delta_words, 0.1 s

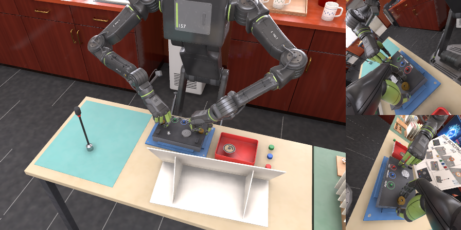R -69 927 923, -1 100 0, 76 1 -65, 31, tips 15 24 124, 24 70 125, 6 70 125, -10 40 66, -21 39 59. L 100 927 865, 1 100 0, 86 -1 -51, 31, tips 15 -23 125, 24 -70 125, 7 -70 125, -10 -40 66, -22 -39 59. Base. Camera 1789, -1 69 72, 100 2 0

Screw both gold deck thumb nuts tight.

R up 1 near 1 ccw 21 tipright 1 open 1t500500500i500501500m500500500r500500500l500501499 L right 0 ccw 21 close 1t500500500i500500500m500500500r500500499l501500500 B500500500
